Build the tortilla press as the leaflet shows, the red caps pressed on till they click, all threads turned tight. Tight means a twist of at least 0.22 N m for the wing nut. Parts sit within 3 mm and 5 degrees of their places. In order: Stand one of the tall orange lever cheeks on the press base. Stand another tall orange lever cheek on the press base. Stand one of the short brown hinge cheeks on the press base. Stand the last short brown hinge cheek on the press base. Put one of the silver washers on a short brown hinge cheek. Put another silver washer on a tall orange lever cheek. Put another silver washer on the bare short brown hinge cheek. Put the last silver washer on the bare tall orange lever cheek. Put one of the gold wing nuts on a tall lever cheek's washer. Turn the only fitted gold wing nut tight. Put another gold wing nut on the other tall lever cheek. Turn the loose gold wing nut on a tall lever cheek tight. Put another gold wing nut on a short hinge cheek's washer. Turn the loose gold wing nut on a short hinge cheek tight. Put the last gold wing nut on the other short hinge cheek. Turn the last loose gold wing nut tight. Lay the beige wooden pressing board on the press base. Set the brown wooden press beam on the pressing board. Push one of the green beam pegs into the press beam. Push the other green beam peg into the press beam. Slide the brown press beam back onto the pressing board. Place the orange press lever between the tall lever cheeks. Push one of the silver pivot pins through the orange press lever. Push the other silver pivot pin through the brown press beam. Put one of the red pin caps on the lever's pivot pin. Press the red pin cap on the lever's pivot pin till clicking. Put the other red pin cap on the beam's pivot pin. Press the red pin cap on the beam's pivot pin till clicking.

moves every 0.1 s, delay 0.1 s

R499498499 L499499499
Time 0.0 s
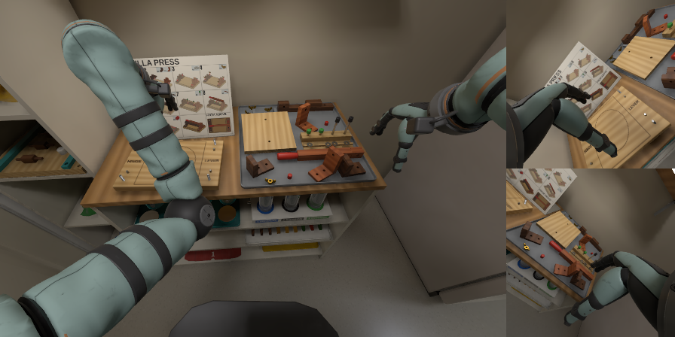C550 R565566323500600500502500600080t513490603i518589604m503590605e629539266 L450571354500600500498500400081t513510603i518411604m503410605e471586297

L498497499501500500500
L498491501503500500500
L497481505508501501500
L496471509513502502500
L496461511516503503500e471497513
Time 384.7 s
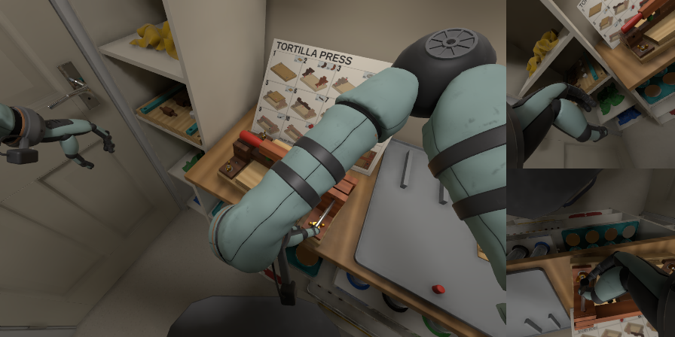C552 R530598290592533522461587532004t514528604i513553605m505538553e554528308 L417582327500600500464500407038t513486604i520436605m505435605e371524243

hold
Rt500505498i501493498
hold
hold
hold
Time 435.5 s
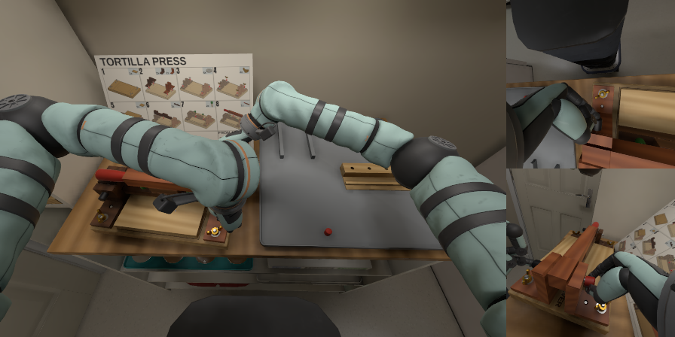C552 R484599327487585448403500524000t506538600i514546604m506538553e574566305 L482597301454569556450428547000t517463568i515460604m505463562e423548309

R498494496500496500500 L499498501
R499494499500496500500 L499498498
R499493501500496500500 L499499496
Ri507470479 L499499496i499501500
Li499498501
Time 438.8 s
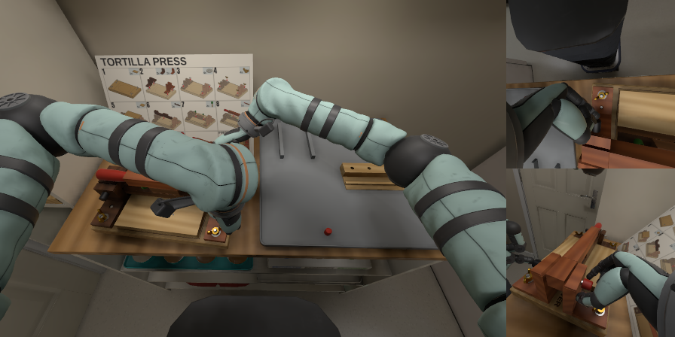C552 R484599328490584447402500519017t512519604i513560606m505537561e571565306 L481596300454568557450427546000t517463568i515459605m505463562e423547309

R502474509m500500501
R502469508t500501500 L500499499
R501471505
R500476501
R501484499
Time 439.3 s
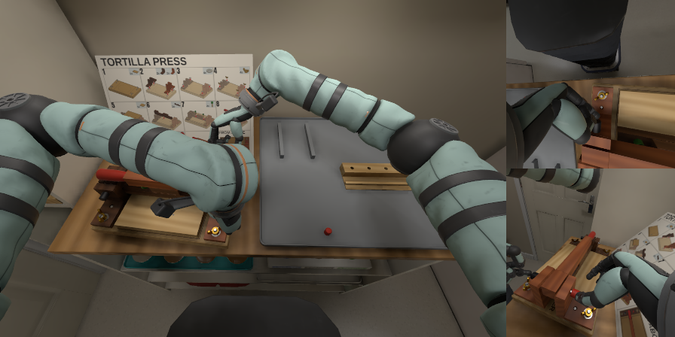C552 R485586333490584447402500519017t513519605i513560606m505536562e569558308 L481597300454568557450427546000t517463568i515459605m505463562e423548309

R501493498
hold
hold
R500499499
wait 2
R499499498
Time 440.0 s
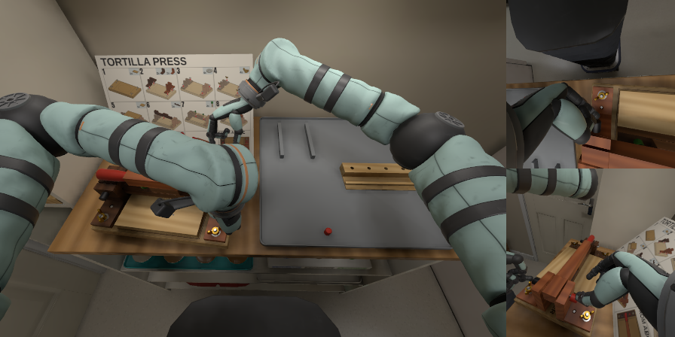C552 R485582333490584447402500519016t513519605i513560606m505536563e569556309 L481597300454568557450427546000t517463568i515459605m505463562e423548309

hold
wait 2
Rt506503500i500506500m500500502
Rt527515497i500520499m499504519
Rt541532485i502543490m498534541
Rt537547471i507549480m498578530
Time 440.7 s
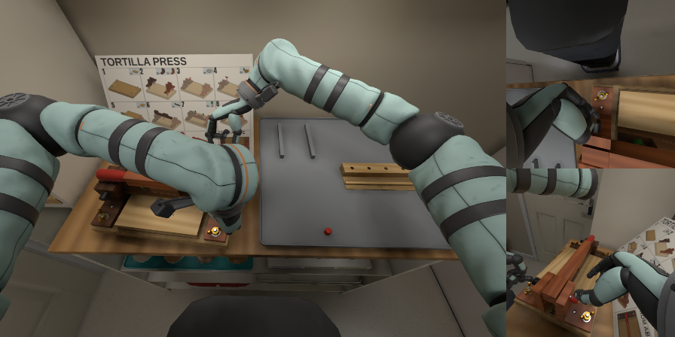C552 R484582333490584447402500519016t522523605i513567606m505536568e569556309 L481596300454568557450427546000t517463568i515459605m505463562e423548309

Rt513552463i508538479m499584506
Rt493541469i507519485
Rt492521483i504507493m501520487
Rt494507495i500497503m501500499
Rt497494505i494476518m500474512
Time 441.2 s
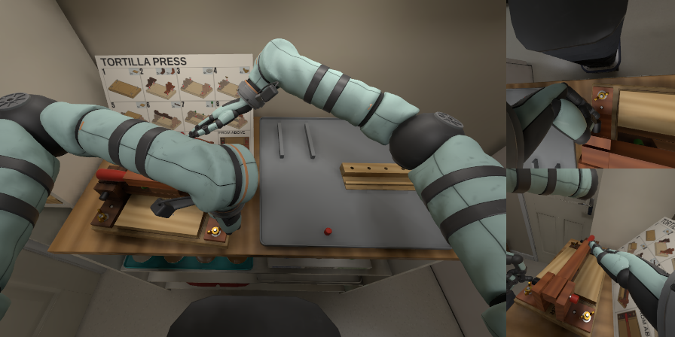C552 R484582333490584447402500519024t552584564i522618584m503623592e569556309 L481596300454568557450427546000t517463568i515459605m505463562e423548309

Rt491481511i492448524m500437508
Rt483469509i494432516m501421477
Rt473462499i498445504m502442461
Rt478470494i501469497
Rt484481495i501489498
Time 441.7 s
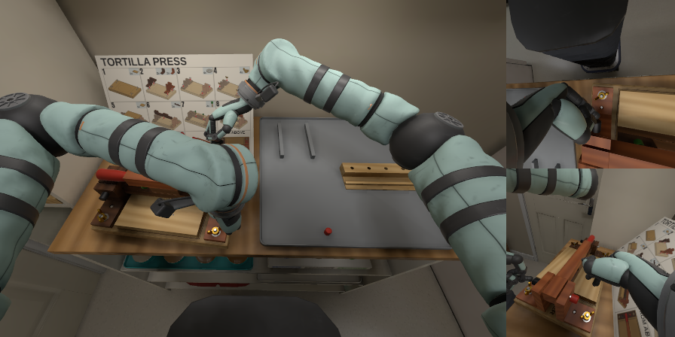C552 R485582333490584447402500519000t534558573i513553608m504541580e569556309 L481596300454568557450427546000t517463568i515459605m505463562e423548309

Rt493492498i501496499m500498494
Rt497497499i500498499m500500496
R502504502501501500500t499499499i500497499
R503511506503503501500t499499499
R504519508505505501500i500501500
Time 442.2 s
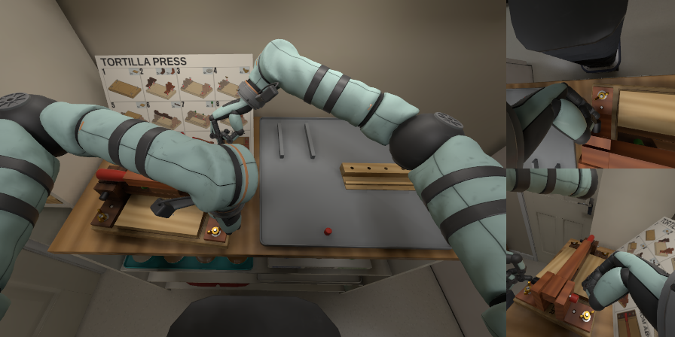C552 R485583333490585448402500520000t519538568i514540605m505536563e569556309 L481596300454568557450427546000t517463568i515459605m505463562e423548309

R505526507506506501500t499499500i500501500
R503524501505504501500
R500517493t499500500
R499508492i500501500
Ri500501500
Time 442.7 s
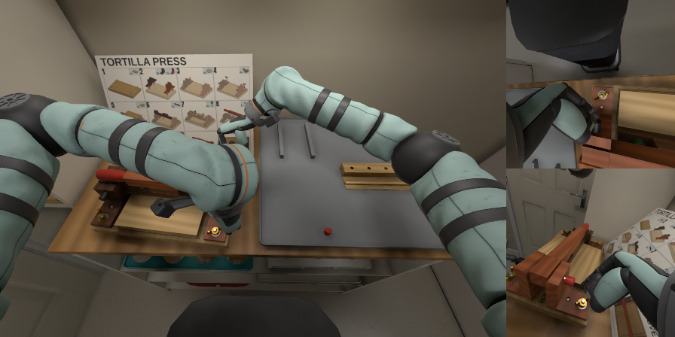C552 R486595335485588455404497526000t518537568i515538604m505537563e573564306 L481596300454568557450427546000t517463568i515459605m505463562e423547309

R500499498i500501500
Ri500501500
Ri500501500
R498499499
R496499498i500501500
R496499496
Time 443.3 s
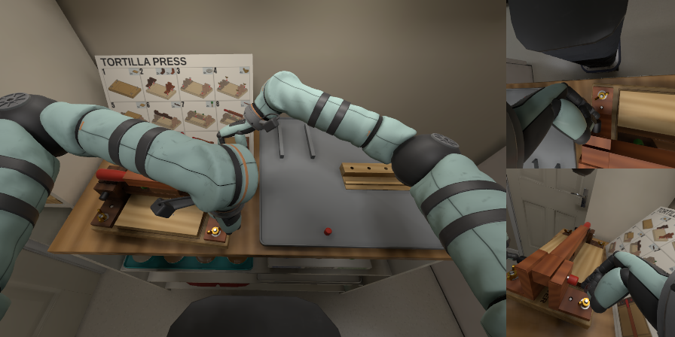C552 R485596335485588455404497526000t518537567i515537604m505537563e573565306 L481596300454568557450427546000t517463568i515459605m505463562e423548309

R498499494
R499499494i499500500
R499498494 L501498501
R500498494i500501501 L501498502
R500499494i500502501 L501499502
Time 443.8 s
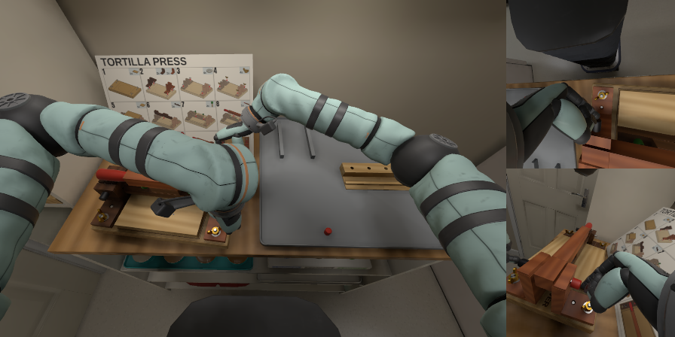C552 R484597332485588456404497527000t518537567i515537604m505537563e573565306 L481596301454568557450427546000t517463568i515459605m505463562e423547309

R499499493i500503501 L500499502
R499499492500500500500 L500499503
R498499491
Ri500501500 L500499503
Li499502499
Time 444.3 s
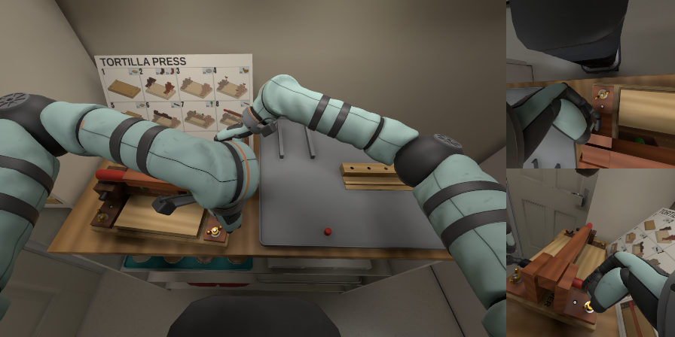C552 R484596331485589456404497527000t518537567i514541605m505537563e575565306 L482596301454568557450427547000t517463568i515458605m505463562e423547309

Ri500501500 Li499503499
Ri500501500 Li499504498
Ri500500501 Li499503499
L500498503
L500498504i501508497
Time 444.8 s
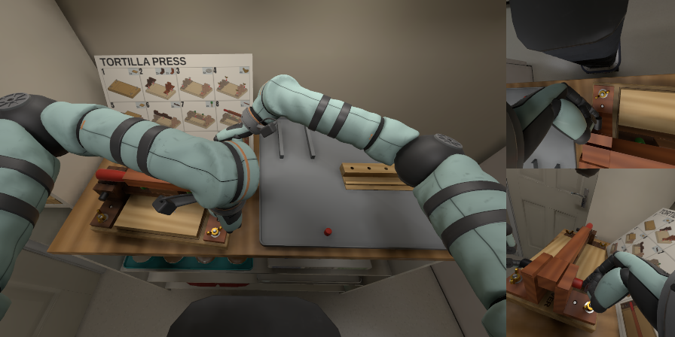C552 R484596331485589456404497527000t518537567i514541605m505537563e575565306 L482597301454568557450427547000t517463568i514456606m505463562e423548309

R497500492 Li500506498
L500499505
hold
Ri501497499 Li501507498
Ri501496499
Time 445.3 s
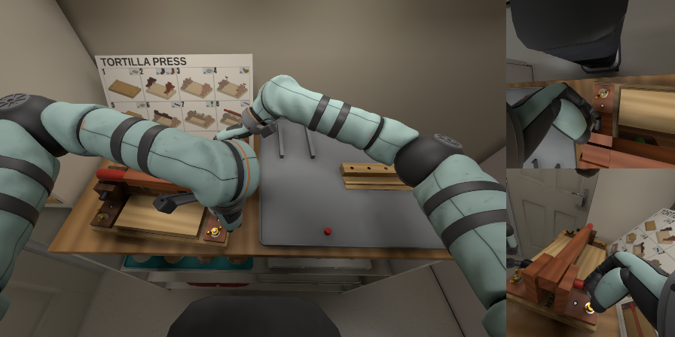C552 R484596331485589456404497527000t518537567i514544605m505537563e575565306 L482596301454568557450427547000t517463568i514457605m505463562e423548309

Li501508497
Ri501495499
R498500493 L500498505
R498500492 Li500506498
Ri501493498 L500498506
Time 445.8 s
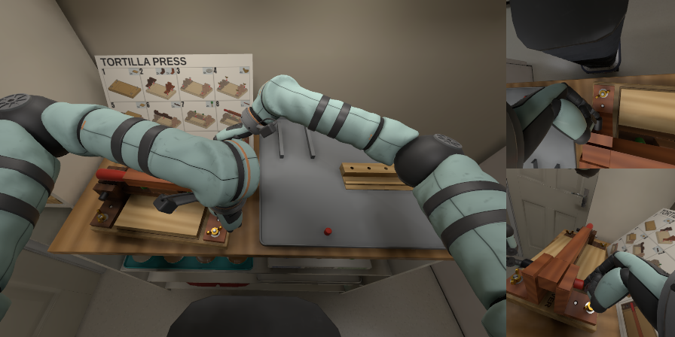C552 R484596331485589456404497527000t518537567i514544606m505537563e575565306 L482597301454569556450427547000t517463568i514459605m505463562e423548309

R498500491i501492497 Li501506498
Li501508497
hold
Ri502490497 L500498506
Ri502489496 Li501509497
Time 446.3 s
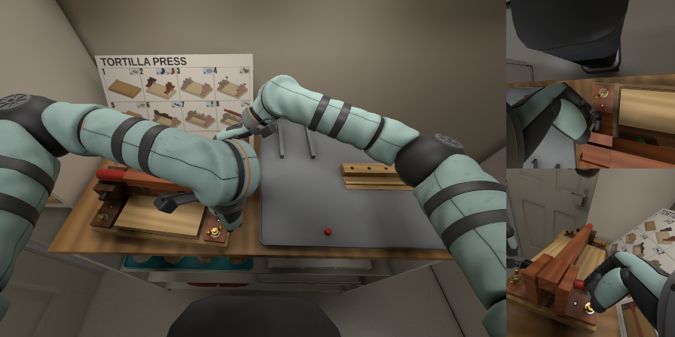C552 R484596331484589457404497528000t518537567i514544606m505537563e575565306 L482597302454569556450428547000t517463568i514458605m505463562e423548309

Ri502489496
Ri502491497 Li502510496
R499501491i502491497 L500498507
R498501490i502490496 Li501509497
R498501490i502489496 L500498507
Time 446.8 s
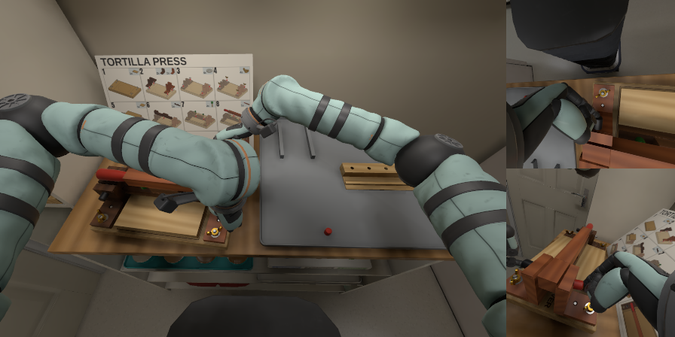C552 R484596331484589457404497528000t518537567i514542605m505537563e575565306 L482597302454569556450428547000t517463568i515459605m505463562e423548309

L500498508
hold
Ri502488495
hold
hold
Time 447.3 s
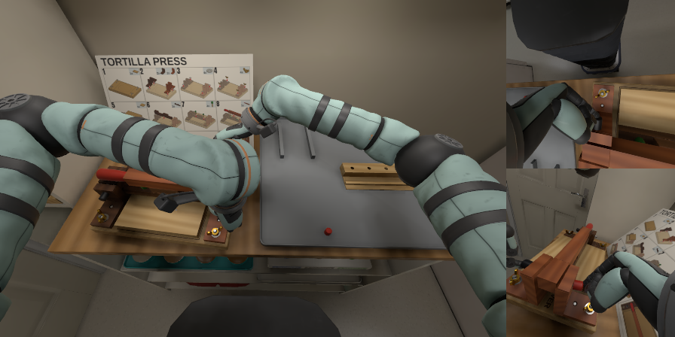C552 R484596331484589457404497528000t518537567i514542605m505537563e575565306 L482597302454569556450428547000t517463568i514458605m505463562e423548309

R498501489i502488495 Li502510496
R498501488 L500498509
hold
R498501486i500488495 L500498509
L501498510
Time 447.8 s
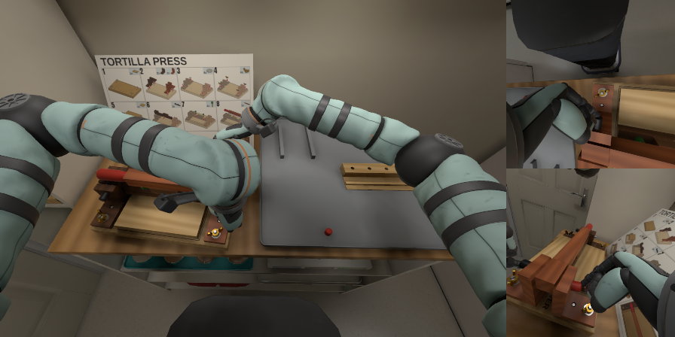C552 R484596331484589457404497528000t518537567i517538604m505537563e575564306 L482597301454569556450428548000t517463568i516458605m505463562e424548309

Li500511495
L501498510i500510495
Ri502491496 Li498511495
hold
Ri502490496 L500499509i498514494
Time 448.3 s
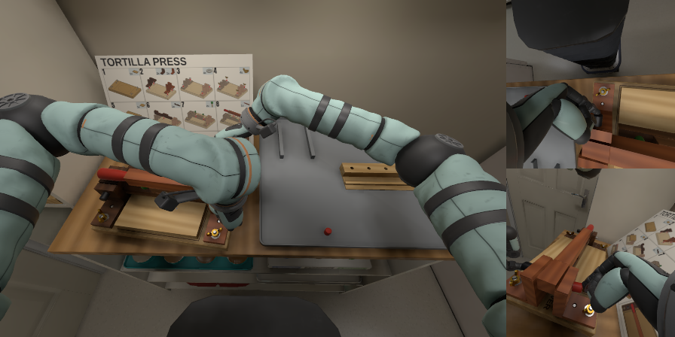C552 R484596330484589457404496528000t518537567i515538604m505537563e575564306 L482596302454569556450428547000t517463568i517454606m505463562e423548310

R499503489i501493497 L501499511i500516493
R499503488 L501499512i500515493
R498503487 L501499513i502516493
Li503517493
Li504518493
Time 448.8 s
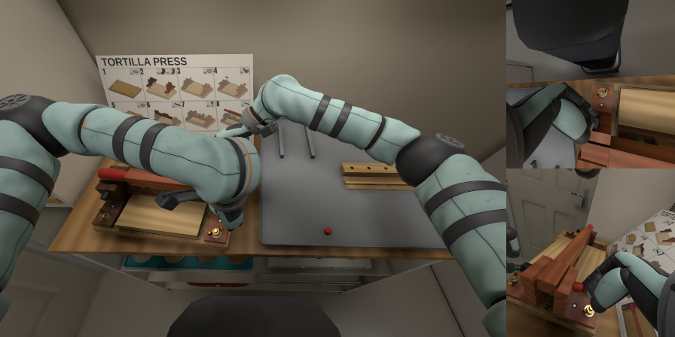C552 R484595331484589457404496528000t518537567i514541605m505537563e575564306 L482597302454569555450428548000t517463568i514454606m505463562e423548310

Li505518493
L500498513i505518492
Li505518492
R497503488i502488495 L500498511i505519492
R498503491 L499498508i506519492
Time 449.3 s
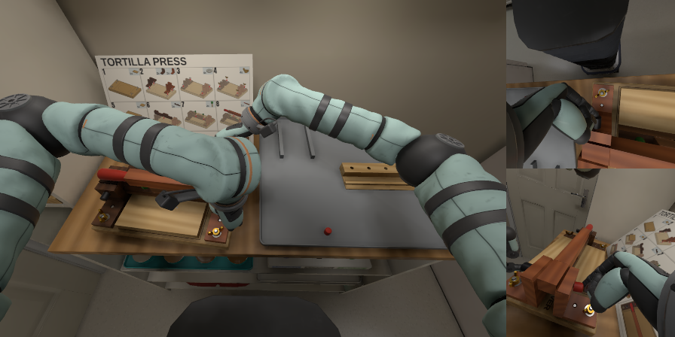C552 R484595331484589457404496528000t518537567i514542605m505537563e575564306 L482597302454569556450428548000t517463568i514456606m505463562e423548310

R498503494 L498498505i506519492
R498503495 L498498503
R499502495i502490496 L499498503i507519491
R500501495 Li507519491
R501500497i501492497 L499497502i507519491
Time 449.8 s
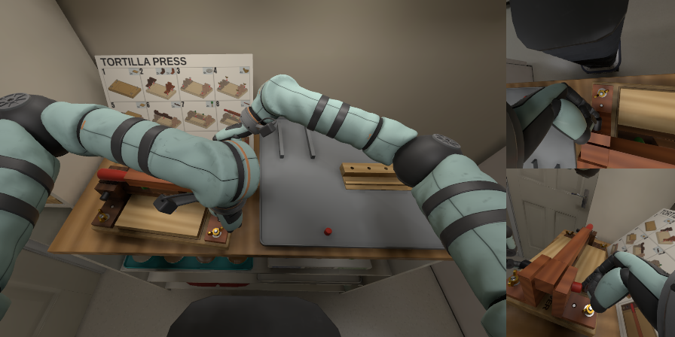C552 R484596331484588456404497527000t518537567i515538604m505537563e574565306 L482597301454569557450428547000t517463568i514458605m505463562e423548309

R501500499i502492496 L499497500i507519491
R501500501 L499497498
R501500502 L499497496i507519491
R500499501 Li507518491
R500499500i500498499 Li500502499
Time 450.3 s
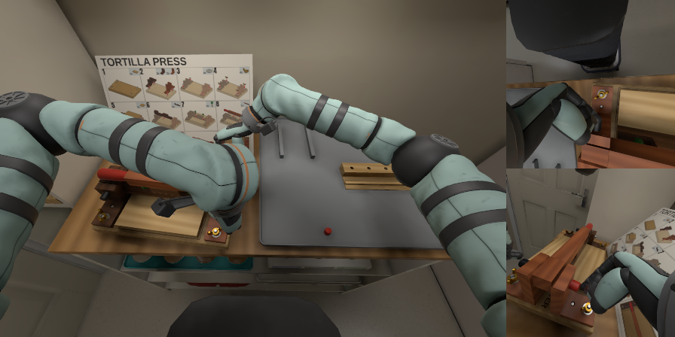C552 R484597332485588456404497527000t517536568i516534602m505537563e574565306 L481596301454568557450427546000t517464568i516469601m505463562e423547310

Ri500503501 Li498494503
Ri499504502 Li498492504
L500498498i499495502
Li499496501
R500499499
